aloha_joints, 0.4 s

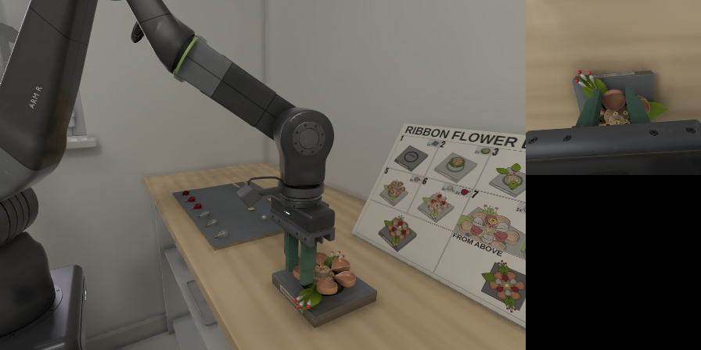R joints 21 39 86 0 55 159, 505 -236 60, 0 0 -100, -1 100 0, 32. Torso joints 384. Base. Camera 247 -601 346, 45 85 -27, 88 -47 -1
[0.359, 0.679, 1.497, 0.004, 0.965, 2.774, 0.29, 0.384, 0.000, 0.000, 0.000]

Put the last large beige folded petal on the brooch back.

[0.358, 0.694, 1.503, 0.004, 0.945, 2.775, 0.27, 0.384, 0.000, 0.000, 0.000]
